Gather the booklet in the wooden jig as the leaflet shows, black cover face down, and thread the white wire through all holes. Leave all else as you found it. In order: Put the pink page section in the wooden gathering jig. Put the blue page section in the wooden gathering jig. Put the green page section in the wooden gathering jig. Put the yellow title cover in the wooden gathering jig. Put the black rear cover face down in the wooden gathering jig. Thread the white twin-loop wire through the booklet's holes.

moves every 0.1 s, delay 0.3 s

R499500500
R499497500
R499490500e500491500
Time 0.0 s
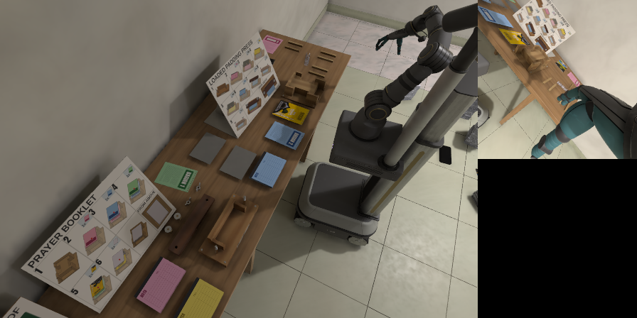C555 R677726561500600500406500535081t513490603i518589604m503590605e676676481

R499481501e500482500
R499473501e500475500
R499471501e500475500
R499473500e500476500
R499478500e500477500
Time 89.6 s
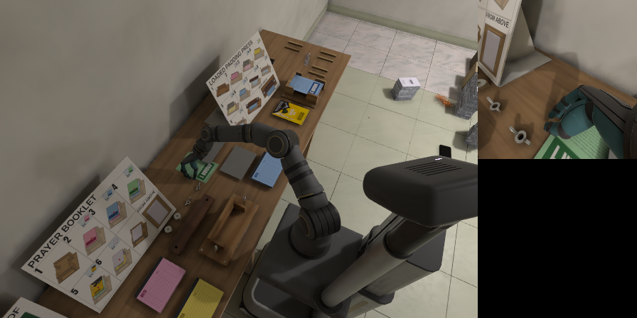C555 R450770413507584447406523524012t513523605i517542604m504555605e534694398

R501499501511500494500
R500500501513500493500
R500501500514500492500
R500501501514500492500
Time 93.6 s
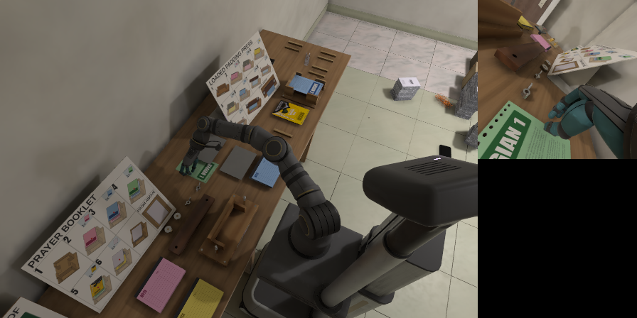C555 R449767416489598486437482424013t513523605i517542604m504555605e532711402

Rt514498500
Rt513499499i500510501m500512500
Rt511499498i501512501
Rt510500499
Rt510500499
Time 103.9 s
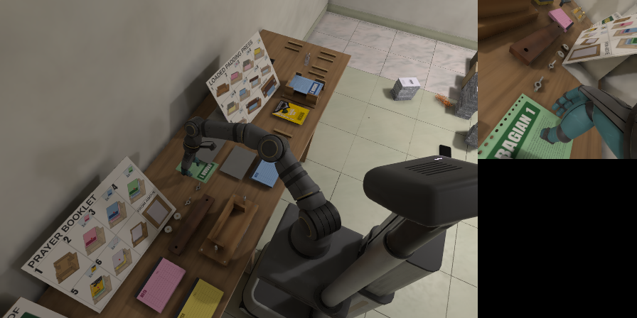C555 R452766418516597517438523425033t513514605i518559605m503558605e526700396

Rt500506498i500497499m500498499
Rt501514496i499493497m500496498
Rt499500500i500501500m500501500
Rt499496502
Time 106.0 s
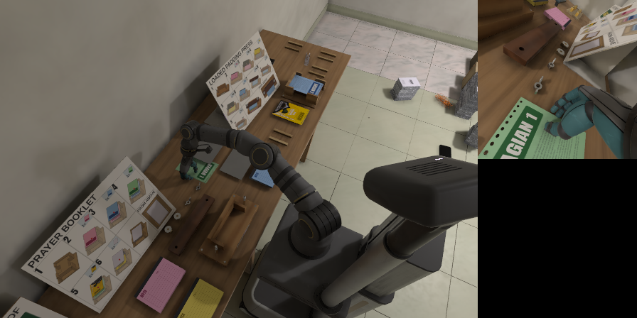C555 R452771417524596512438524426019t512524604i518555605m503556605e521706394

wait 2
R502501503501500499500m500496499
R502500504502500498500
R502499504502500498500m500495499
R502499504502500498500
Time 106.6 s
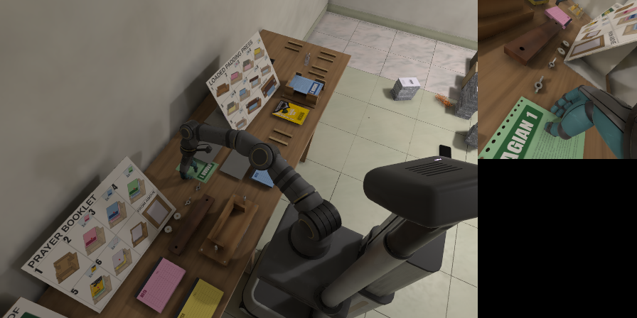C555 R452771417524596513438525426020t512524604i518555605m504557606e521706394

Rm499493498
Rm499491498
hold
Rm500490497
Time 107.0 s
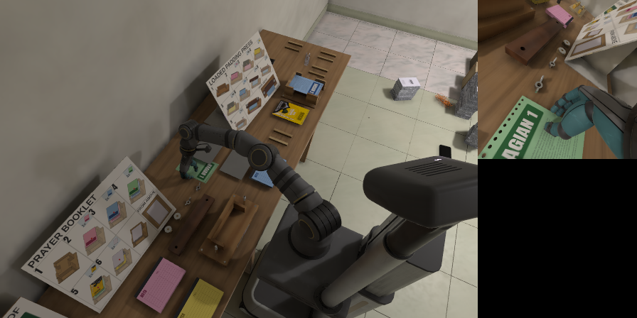C555 R452770417526595515439528426021t512524604i518555605m504560607e520706393

Rm500489497
Rm500488496
R502500504502501499500m500487496
hold
R502499504502500499500m501486495
hold
Rm501485494
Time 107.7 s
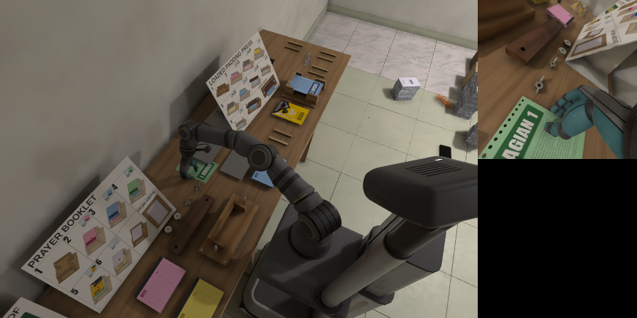C555 R452770417527595515439529426021t512524604i518555605m503559607e520706393

R502500504501501499500m500484494
Rm500484493
Rm501483493
Rm501483492
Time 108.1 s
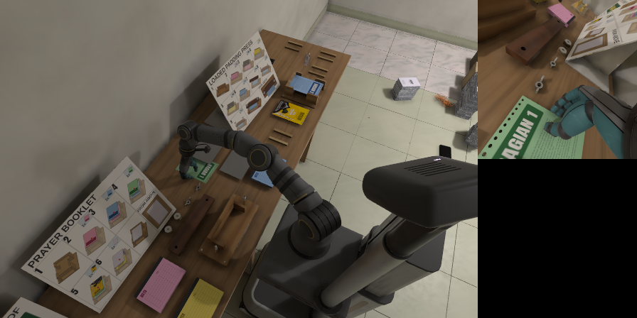C555 R452770417527595516440530426021t512524604i518555605m503559607e520706393

R502499505
R503498504m500482492
hold
Rm501482491
Rm501481491
hold
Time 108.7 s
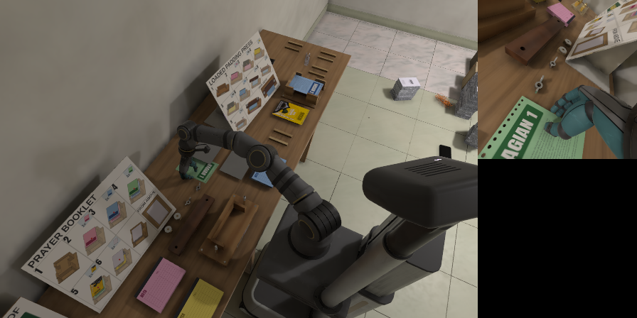C555 R452770417528595516440530426021t512524604i518555605m503558606e519706393

Rm501480490
hold
R503497505m501479490
R503496504m500479489
hold
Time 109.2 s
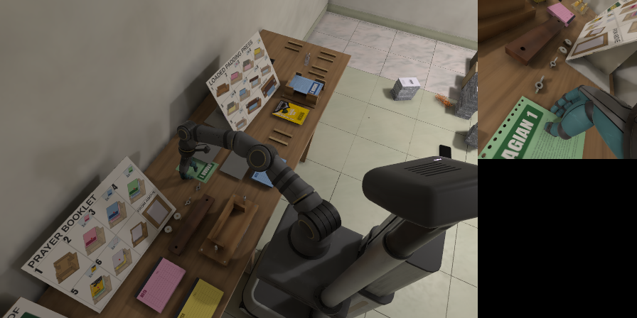C555 R452770417528595516440530426021t512524604i518555605m504558606e519706393

Rm500478488
Rm498478488
Rm496478489
Rm498507504
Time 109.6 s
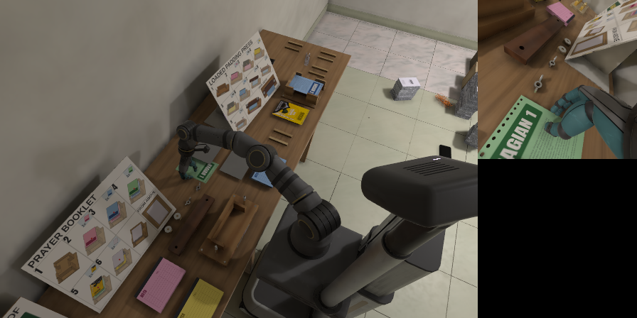C555 R451770417528595516440531426021t512524604i518555605m507558606e519706392

Rm499516509
Rm499516508
R500500499m500509504
hold
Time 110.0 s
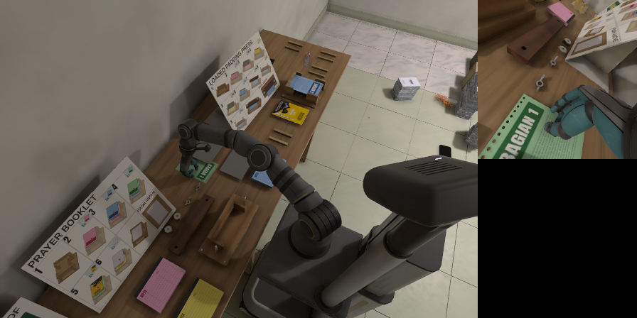C555 R452769418528595517439531427013t512524604i518555605m503543599e520706393

hold
hold
R503488504501500500500
R507478511502500500500
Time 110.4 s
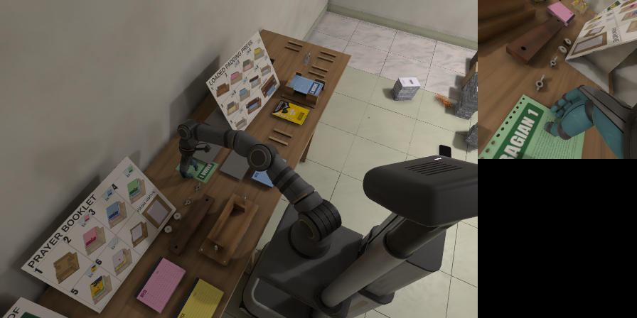C555 R452770418528594517439531427019t512524604i518555605m503555605e519705393

R514477524504499500500
R520486535506498500500
R524493541508498499500
R526495543508498499500
R526495544508498499500
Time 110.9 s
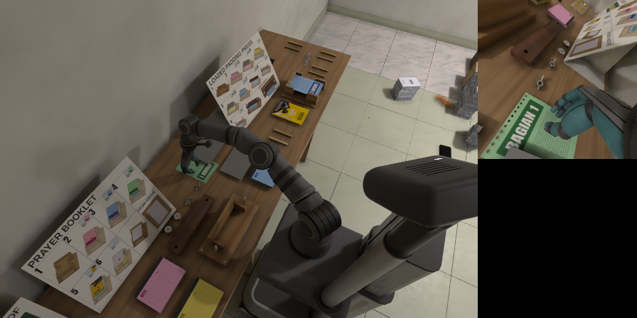C555 R454765421528594518439532427019t512524604i518555605m503555605e521703393

R524495541508498499500
R517497528
R508498513
hold
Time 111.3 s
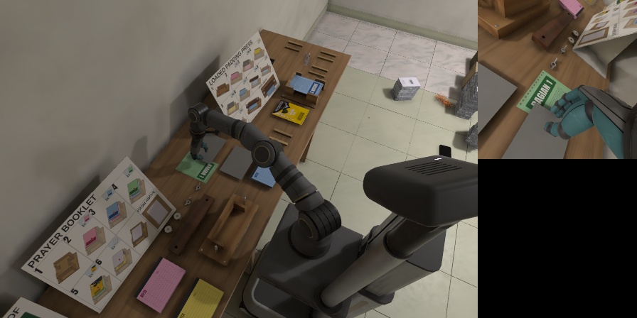C555 R463761438528592529442540429019t512524604i518555605m503555605e523704395

hold
hold
Rt504501500i500504501
Rt524512498i501522500m500510503
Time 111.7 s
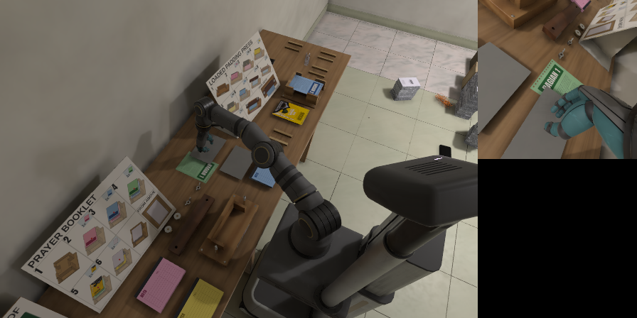C555 R468761446528590533443544431019t512524604i518555605m503555605e523706396

Rt539528487i503540495m500538502
Rt538542474i504555479m500554494
Rt517548464i503540479m501556480
Rt495540468i502522484m501534481
Rt489522483m501516488
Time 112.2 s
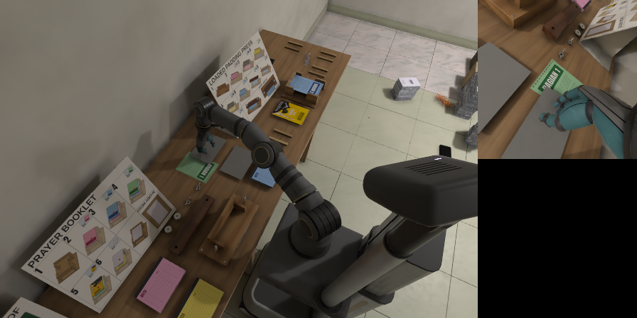C555 R468761446528590534443544431027t536534602i519577606m503570609e523706396

Rt490509494i501505495m500508492
Rt494503499
R500502501501498504500
R499506502502494509500i500501499
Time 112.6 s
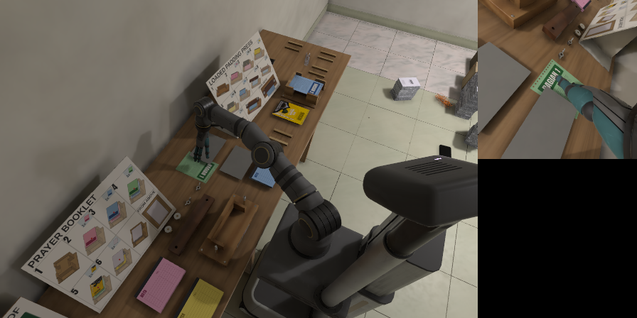C555 R468761446528590534443544431024t552584564i522618585m504624591e523706396

R498509503503491514500i500501499
R497510502504490517500
R497511502504490518500e534490513
R498511503503490518500i500499500
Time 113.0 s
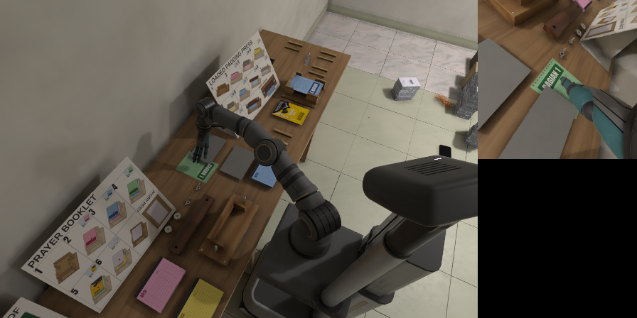C555 R467762446523591535443542430025t546587563i523621582m504629586e527703397

R499511503502492514500
R499511501501496508500
R499509500
R500505500500499501500
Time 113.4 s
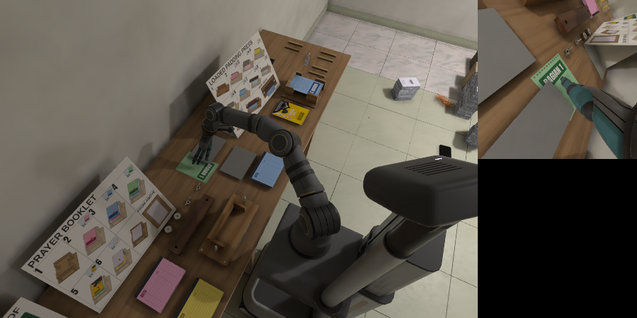C555 R465766447498591541444533424025t546587563i523621582m504629586e538699402

hold
hold
hold
hold
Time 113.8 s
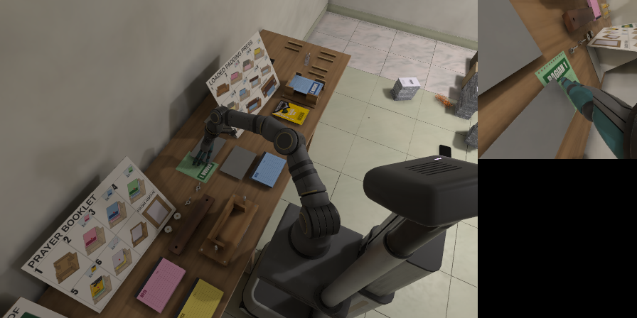C555 R465769447490590541445530422025t546587563i523620581m504629586e541700403

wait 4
R500501501
R500503501
R500504499
R499504498
R499504498
R499504498
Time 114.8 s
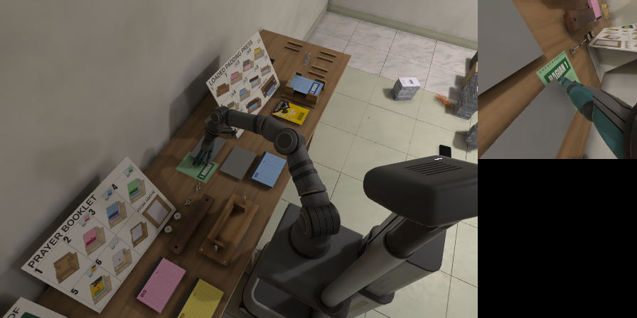C555 R465770448490590541445529422025t546587563i523620581m504629586e541700403

R499503498i500501500
hold
Ri500499501
Ri500500499
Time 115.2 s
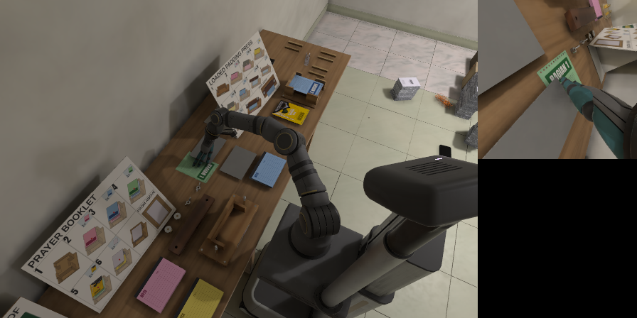C555 R465771447489590541445529422025t546587563i523620581m503629585e541701404

Ri500500499m501500501
Ri500499501
R500503499m502499501
R499504499m502498503
